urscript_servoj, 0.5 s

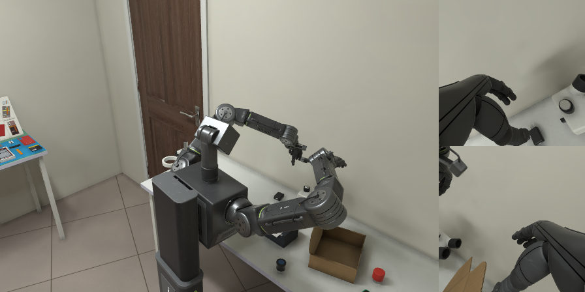R joints -9 125 30 123 84 -42 55, 501 -230 384, 34 6 -94, 93 17 34, 81, tips 13 -10 103, 18 89 104, 3 90 105, -11 90 102, -24 88 86. L joints 131 8 -125 84 97 -67 87, 590 24 290, -1 0 -100, -95 -31 1, 48, tips 13 -11 105, 20 -71 106, 5 -71 105, -8 -34 55, -18 -33 50. Torso joints 685. Base. Camera -606 -900 1156, 55 69 -47, 78 -62 0
servoj([-0.1653, 2.1741, 0.5309, 2.1516, 1.4686, -0.7383, 0.9682]) # right
rq_move(0) # right
set_thumb([0.013, -0.010, 0.103]) # right
set_index([0.018, 0.089, 0.104]) # right
set_middle([0.003, 0.090, 0.105]) # right
set_ring([-0.011, 0.090, 0.102]) # right
set_little([-0.024, 0.088, 0.086]) # right
servoj([2.2783, 0.1423, -2.1811, 1.4593, 1.6848, -1.1737, 1.5228]) # left
rq_move(104) # left
set_thumb([0.013, -0.011, 0.105]) # left
set_index([0.020, -0.071, 0.106]) # left
set_middle([0.005, -0.071, 0.105]) # left
set_ring([-0.008, -0.034, 0.055]) # left
set_little([-0.018, -0.033, 0.050]) # left
set_torso([0.685])
set_base([0.000, 0.000, 0.0000])

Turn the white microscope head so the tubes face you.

servoj([-0.1654, 2.1765, 0.5322, 2.1531, 1.4678, -0.7379, 0.9716]) # right
servoj([1.9448, -0.0818, -2.1077, 1.1049, 1.5081, -1.2832, 1.6745]) # left
rq_move(84) # left
set_thumb([0.013, -0.006, 0.105]) # left
set_index([0.020, -0.073, 0.106]) # left
set_middle([0.005, -0.073, 0.105]) # left
set_ring([-0.008, -0.033, 0.056]) # left
set_base([0.000, 0.000, -0.0001])
